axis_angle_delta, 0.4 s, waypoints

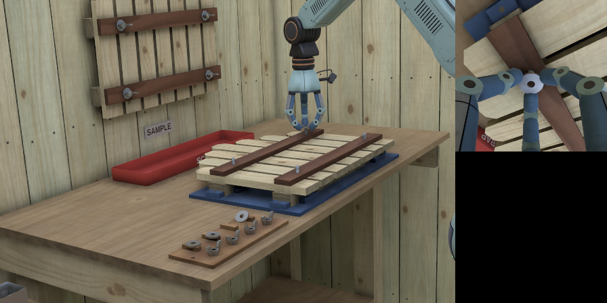R 465 -214 91, 0 0 -100, -41 91 0, 23, tips 0 -19 146, 17 10 146, -17 9 146. Base. Camera -211 1445 467, 47 -85 -24, -88 -47 -6

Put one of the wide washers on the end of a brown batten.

position: 0.0 0.0 -0.7; gripper: 0.8; thumb: 0.0 0.5 -0.2; index: -0.6 -0.4 -0.3; middle: 0.6 -0.3 -0.2
